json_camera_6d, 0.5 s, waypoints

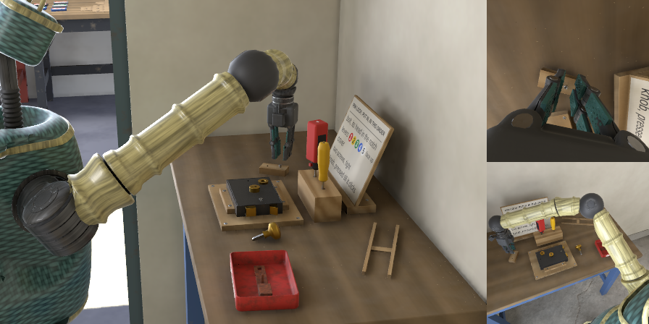R 114 -31 2269, 0 93 36, 94 12 -32, 21. Base. Camera 852, 0 -93 -36
{"arm": {"position": [0.114, -0.031, 2.269], "rotation": [0.340, -0.339, 0.877, 0.940, 0.122, -0.318], "gripper": 0.021}, "base": [0.000, 0.000, 0.000]}

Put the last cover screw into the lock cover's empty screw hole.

{"arm": {"position": [0.108, -0.024, 2.271], "rotation": [-0.214, -0.350, 0.912, 0.977, -0.080, 0.198], "gripper": 0.021}, "base": [0.000, 0.000, 0.000]}
